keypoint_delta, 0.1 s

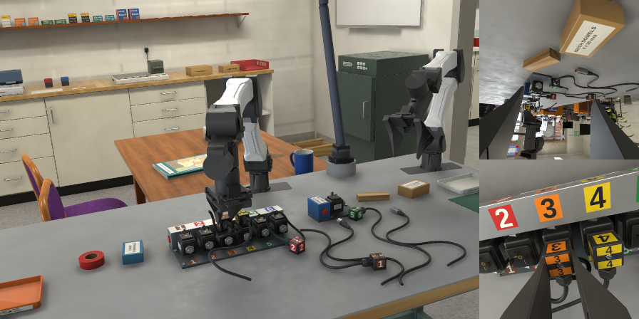R -65 475 1094, -1 100 0, 93 1 36, 27. L 475 438 1412, -50 70 -51, 64 -10 -76, 75. Camera 551, -2 29 96, 100 6 0

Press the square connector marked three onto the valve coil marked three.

R500500500509500504491500496 L500500500
